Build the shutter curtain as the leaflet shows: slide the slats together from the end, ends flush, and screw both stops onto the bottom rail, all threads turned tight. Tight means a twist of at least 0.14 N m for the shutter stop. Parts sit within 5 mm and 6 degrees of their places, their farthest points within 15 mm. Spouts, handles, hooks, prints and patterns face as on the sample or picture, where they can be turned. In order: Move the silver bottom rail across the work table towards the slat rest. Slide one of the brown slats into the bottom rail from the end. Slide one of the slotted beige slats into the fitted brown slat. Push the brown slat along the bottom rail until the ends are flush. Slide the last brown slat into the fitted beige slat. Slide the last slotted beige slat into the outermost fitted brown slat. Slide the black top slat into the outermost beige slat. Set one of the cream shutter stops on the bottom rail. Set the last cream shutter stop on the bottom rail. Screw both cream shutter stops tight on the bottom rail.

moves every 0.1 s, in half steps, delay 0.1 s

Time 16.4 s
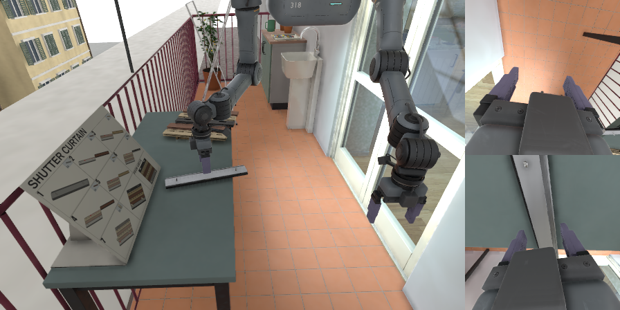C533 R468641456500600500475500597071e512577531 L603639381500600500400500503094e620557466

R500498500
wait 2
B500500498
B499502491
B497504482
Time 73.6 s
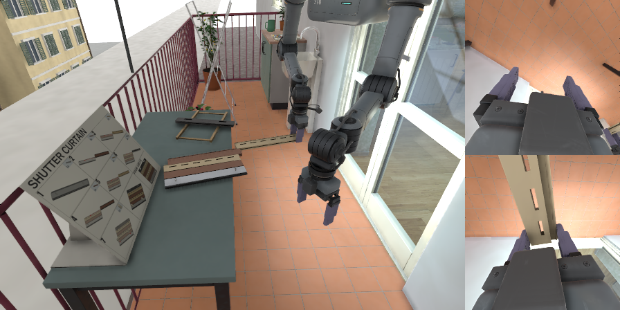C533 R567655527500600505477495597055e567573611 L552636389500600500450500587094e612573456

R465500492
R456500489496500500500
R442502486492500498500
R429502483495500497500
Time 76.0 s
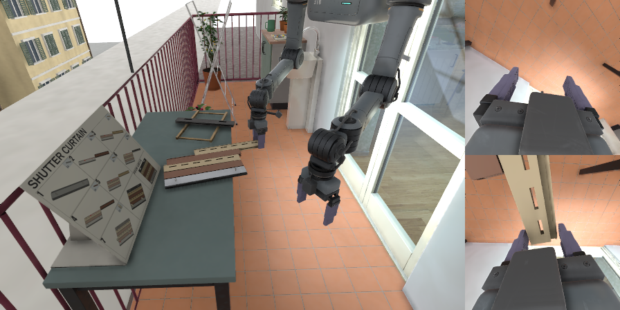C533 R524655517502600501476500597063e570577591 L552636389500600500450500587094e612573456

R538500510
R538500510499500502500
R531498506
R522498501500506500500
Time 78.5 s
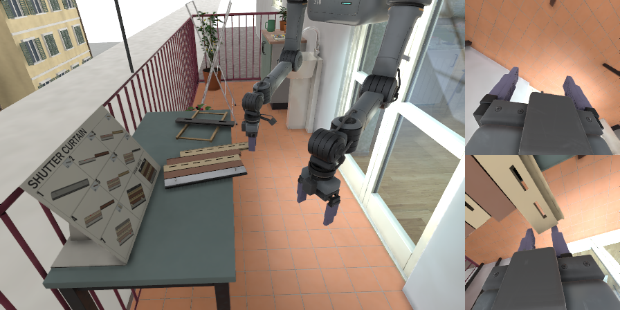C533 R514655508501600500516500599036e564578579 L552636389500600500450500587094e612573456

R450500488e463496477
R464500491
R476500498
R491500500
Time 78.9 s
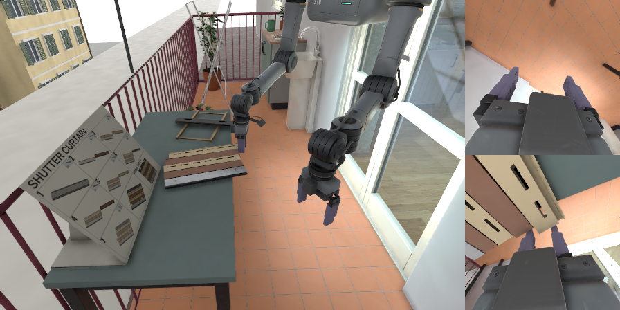C533 R503655505500600500516500599036e557577573 L552636389500600500450500587094e612574456

R498500499
hold
hold
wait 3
R504486500500502500518
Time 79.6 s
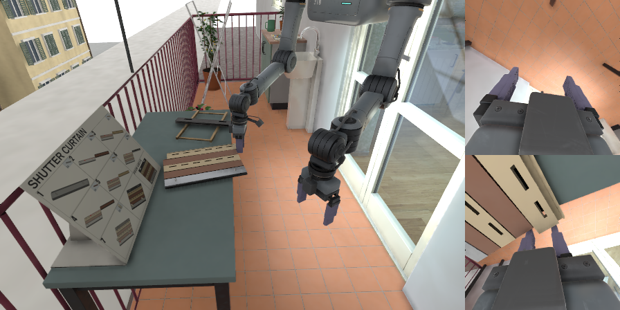C533 R502655505500600500516500599036e557577573 L552636389500600500450500587094e612574456

R510470503
R507448508
R499434522
R488450555
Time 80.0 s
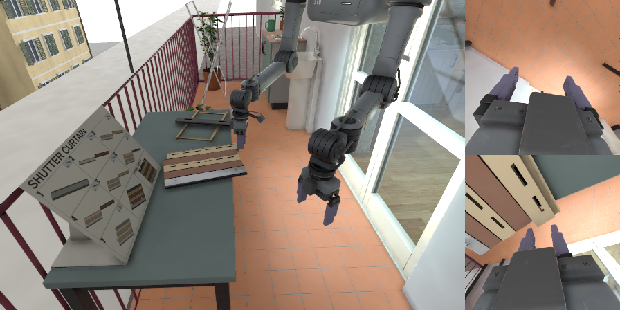C533 R503646506500600499517501599046e560577576 L552636389500600500450500587094e612574456

R481478588500502500500
R479496603
R478500605502502501500
R476500601502502501500
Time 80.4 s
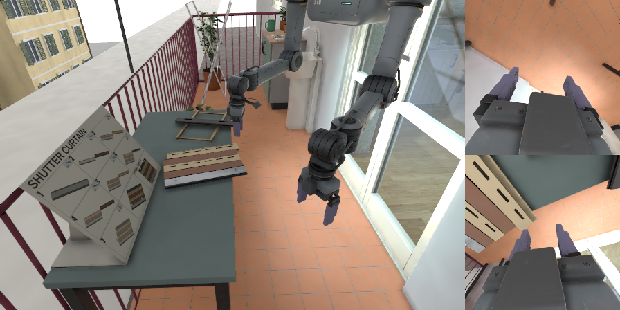C533 R499641525500600499518501598054e569578585 L552636389500600500450500587094e612574456

R476500601501502498500
R477502602501504498500
R478502600
R479506591502502501500
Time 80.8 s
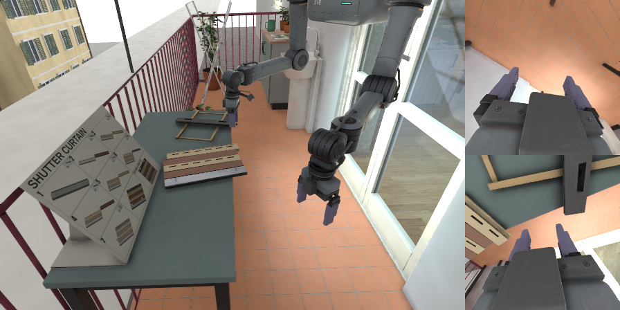C533 R494641548501600500520500598054e575577586 L552636389500600500450500587094e612574456

R483512575
R490520547500502500500
R496526519
R498518503
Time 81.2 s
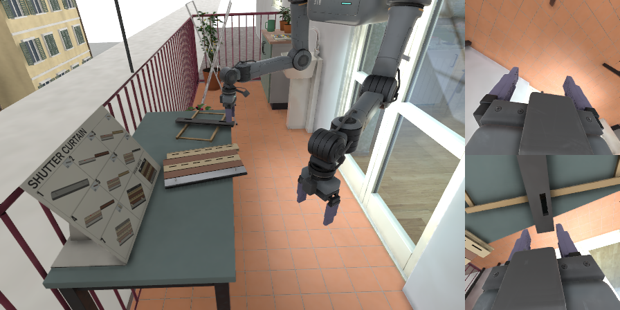C533 R491645562501600500521500598054e576577586 L552636389500600500450500587094e612574456

hold
hold
R500500500
hold
hold
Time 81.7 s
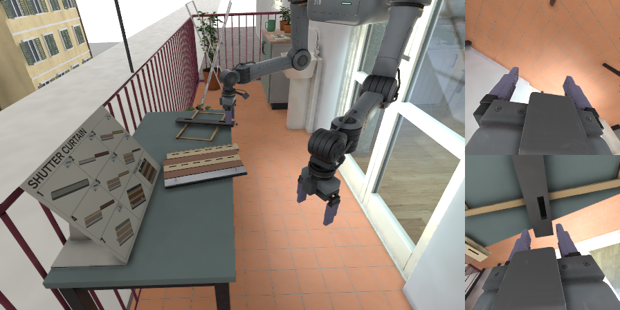C533 R491646562500600500521500598054e576577587 L552636389500600500450500587094e612574456

hold
R500510500
R499522502
R499526502
R500526500
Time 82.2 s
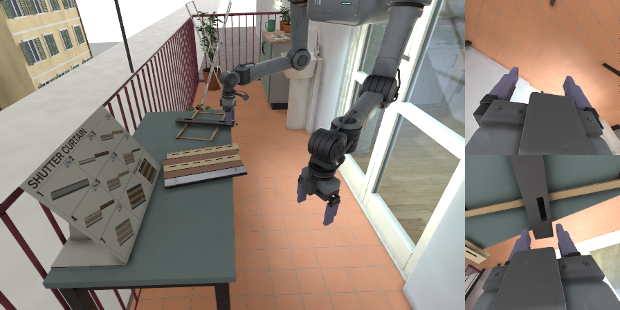C533 R491649562501600500521500598054e575577588 L552636389500600500450500587094e612574456

R501516498
hold
R500500500
hold
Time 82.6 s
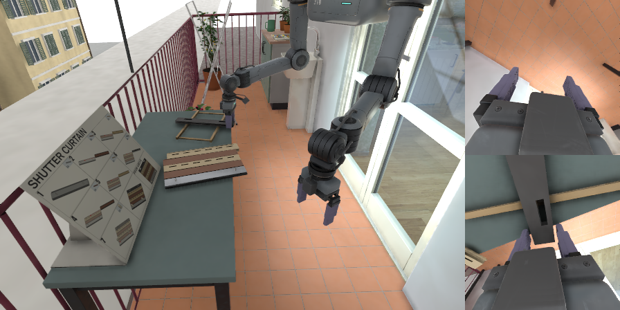C533 R491652562500600500521500598054e574577588 L552636389500600500450500587094e612574456

R502500501500500500460
R500500500500500500460
R500500500500500500460
hold
R500500500500500500460
R500500500500500500490
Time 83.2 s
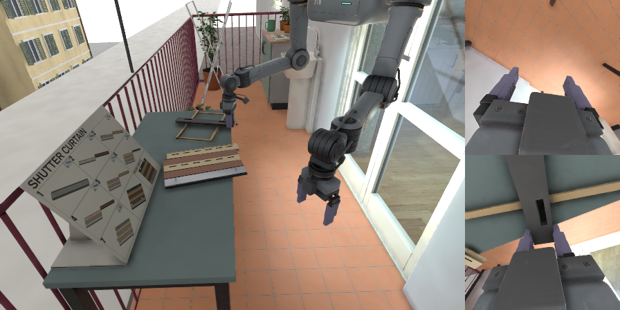C533 R491652562500600500521500598042e574577588 L552636389500600500450500587094e612574456

R500498500500500500490
R500484500500500500490
R500468500
R506456497501498503500
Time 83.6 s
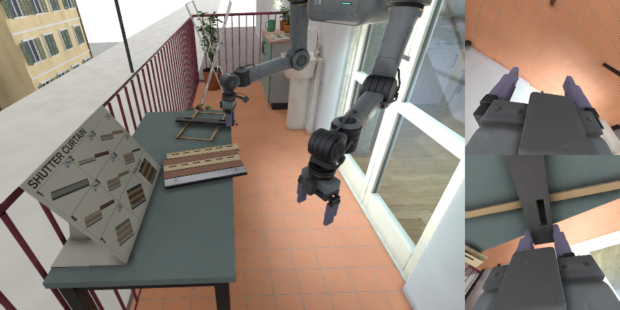C533 R491649562501600500521500598041e575577587 L552636389500600500450500587094e612574456

R520454493
R549466486500492500500
R577484477500488500500
R597496470500486500500
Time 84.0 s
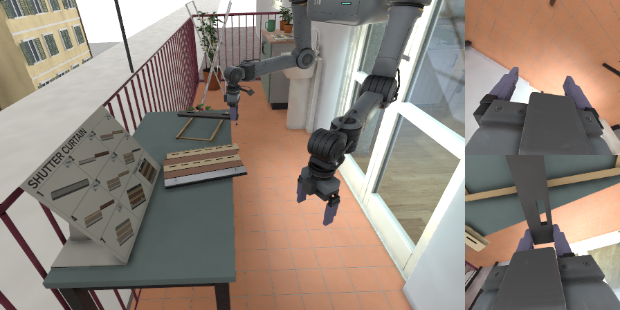C533 R501641559499600500516500599041e585576590 L552636389500600500450500587094e612574456

R604500469500484500500
R603500468500482500500
R603500468498482499500
R604500466498484499500
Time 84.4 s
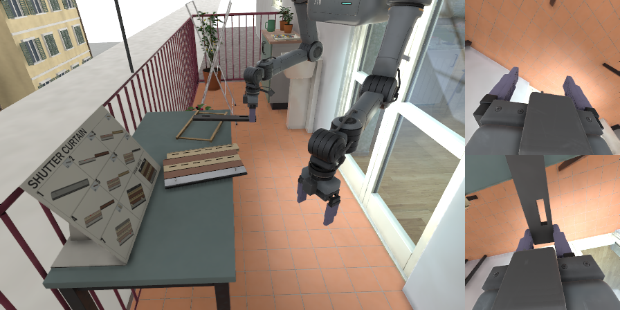C533 R524641552500600500503500600041e595570605 L552636389500600500450500587094e612574456

R604500466500484500500
R604500466500484500500
R604500466498484499500
R606500466498482499500
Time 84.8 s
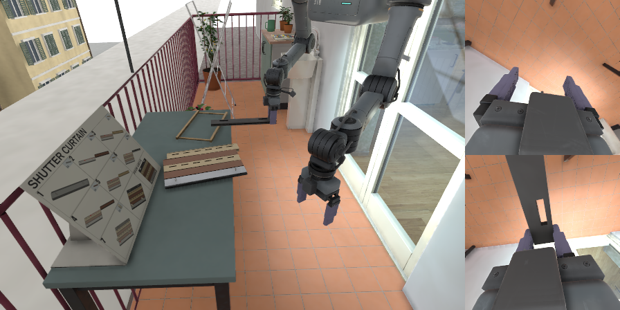C533 R548641544500600500491500600041e585565624 L552636389500600500450500587094e612574456

R604502466500482500500
R592510471500486500500
R575522476498488499500
R551538483498492499500
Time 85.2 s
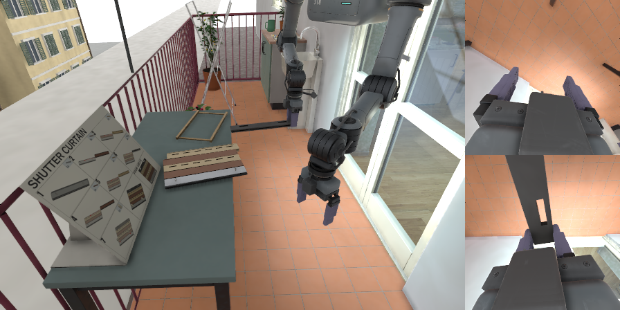C533 R569643538500600500479500598041e565566626 L552636389500600500450500587094e612574456

R526550490500496500500e480512475
R507548495e490510481
R498538499e498506487
R497522501e499504493
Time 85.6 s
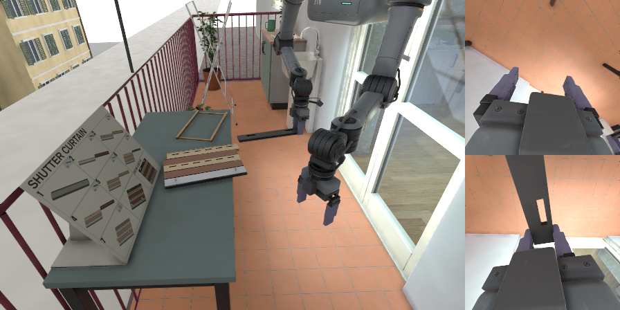C533 R572653537500600500477500597041e563568622 L552636389500600500450500587094e612573456

Re497502496
R497500498
hold
hold
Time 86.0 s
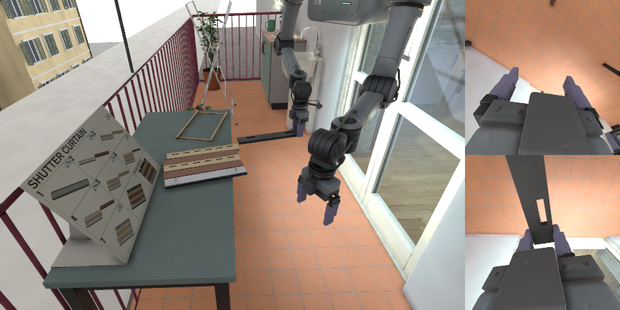C533 R572654537500600500477500597041e564569622 L552636389500600500450500587094e612574456

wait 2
R494500499503500502500
R488500498508498502500
R486500497507498499500
R488500498504500500500
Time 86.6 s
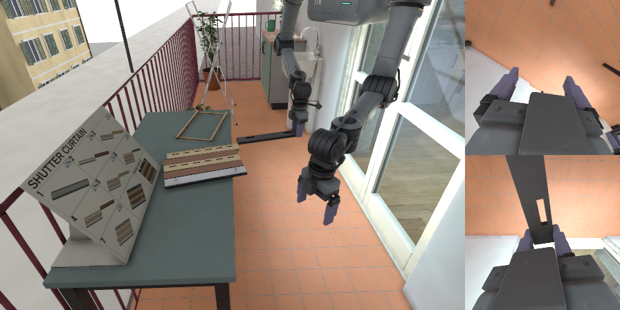C533 R570654536500600503477497597041e565570620 L552636389500600500450500587094e612574456

R489502499
R486502497502500501500
R488500498
R492500498
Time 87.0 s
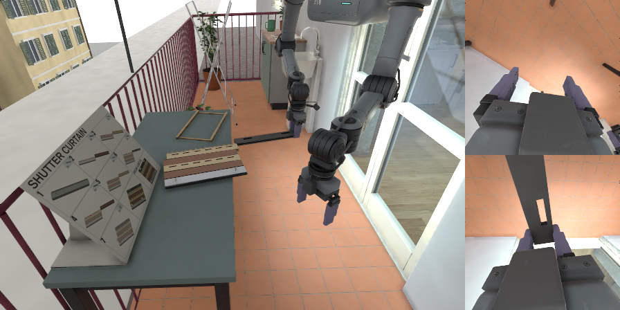C533 R568655536500600505477495597041e566570619 L552636389500600500450500587094e612574456

R494500499
hold
R500500500
hold
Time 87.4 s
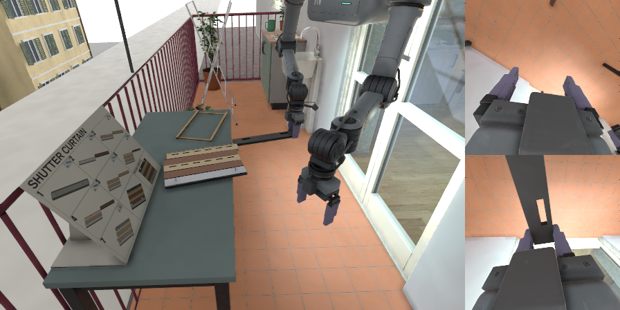C533 R567655536500600505477495597041e566570618 L552636389500600500450500587094e612574456

R497500501
R488500498
R480500495
R472500493498500499500
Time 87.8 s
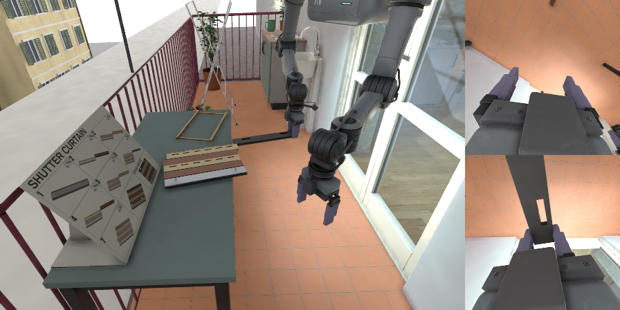C533 R565655535500600505477495597041e567571618 L552636389500600500450500587094e612574456

R464500491496500500500
R450500488495500497500
R435500484495500497500
R426502484
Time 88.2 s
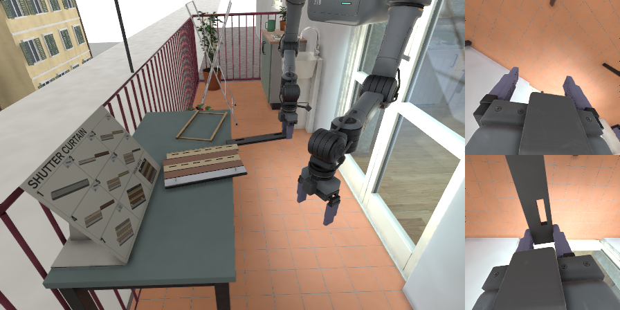C533 R555655533501600502477498597041e573572615 L552636389500600500450500587094e612574456

R422502484
R423500482
R421498481
R423498482
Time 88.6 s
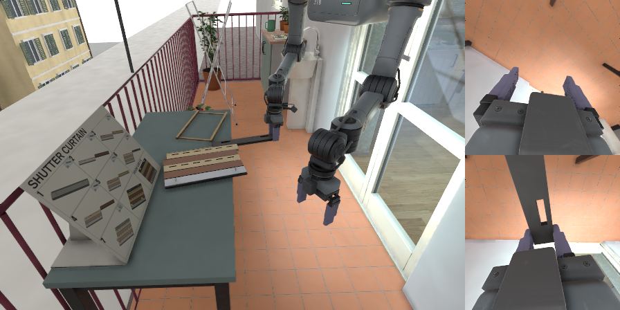C533 R539655529502600501476499597041e575575604 L552636389500600500450500587094e612574456

R429498483
R445498488
R463500493
R481500496
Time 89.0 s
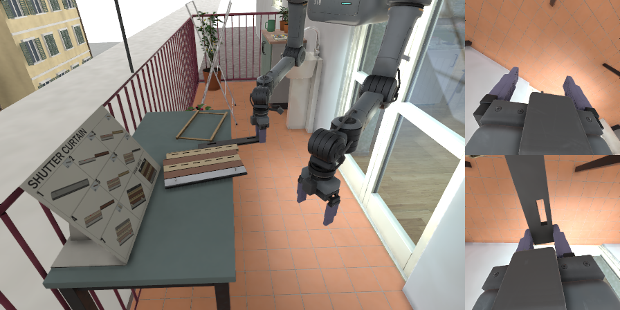C533 R525655526502600501477499597041e572577597 L552636389500600500450500587094e612574456

R494500499499500502500
hold
hold
R500498500500500500510
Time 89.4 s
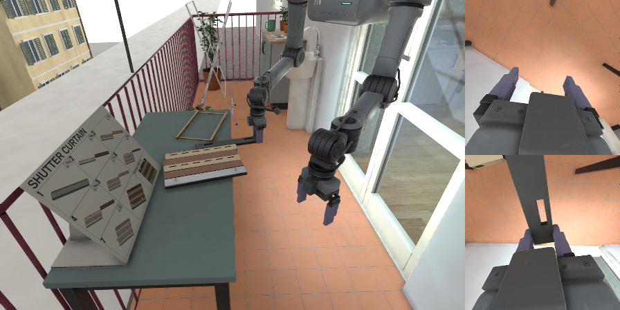C533 R523655526502600501477499597041e571577596 L552636389500600500450500587094e612574456

R500498500500500500508
hold
hold
hold
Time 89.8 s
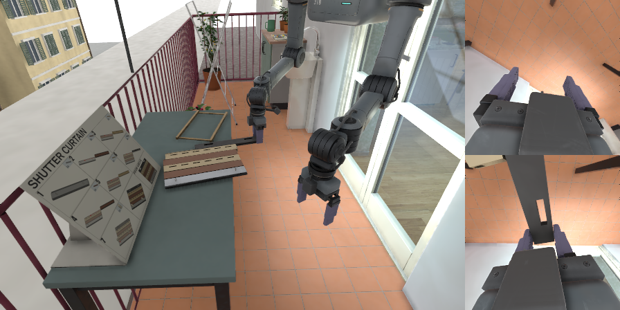C533 R523655526502600501477499597049e572577596 L552636389500600500450500587094e612574456

R506500501
R516500504499500502500
R528500507e501494526
R540500511499500502500e503492531
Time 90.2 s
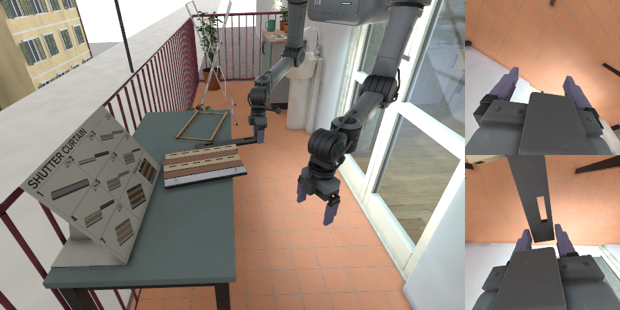C533 R526655526501600501477499597049e572576599 L552636389500600500450500587094e612573456

R536498509e506494531
R528500507
R520500497
R517500486
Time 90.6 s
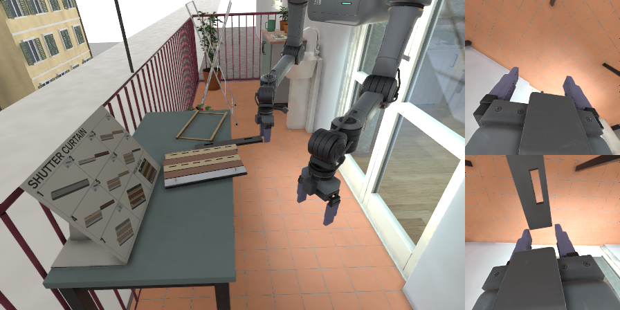C533 R533655528500600500476500597049e573575604 L552636389500600500450500587094e612574456

R511500481499498502500
R507500479
R503500486
hold
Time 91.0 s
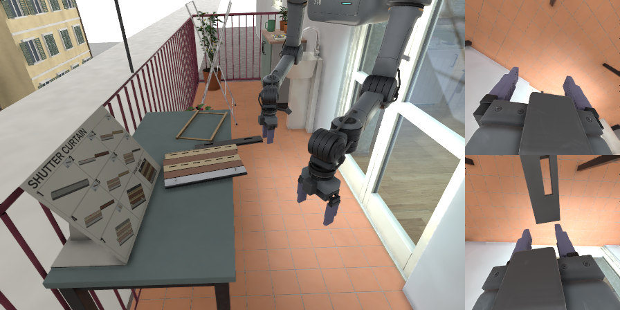C533 R535655524500600500476500597049e571576603 L552636389500600500450500587094e612574456

R501500498
hold
R500500500500500500485
R492500498
R481500496
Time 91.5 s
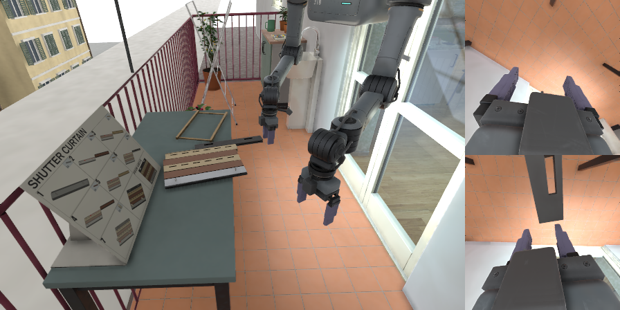C533 R535655524500600500476500597049e571576602 L552636389500600500450500587094e612574456

R468500491
R456500489
R447500489500498500500
R439498486
